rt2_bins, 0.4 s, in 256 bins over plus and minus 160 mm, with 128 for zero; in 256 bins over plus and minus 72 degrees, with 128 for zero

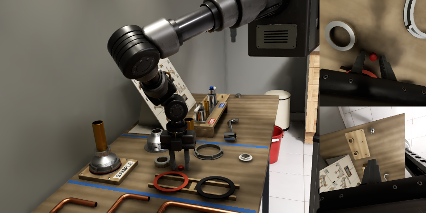R 397 -330 318, 0 0 -100, -97 -23 0, 0. L 291 380 15, 0 0 -100, -92 -39 0, 34. Base. Camera -238 1139 553, 58 -75 -33, -81 -58 -10

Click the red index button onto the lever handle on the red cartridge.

0 128 128 128 128 128 128 255 128 128 128 128 128 128 254 128 128 128
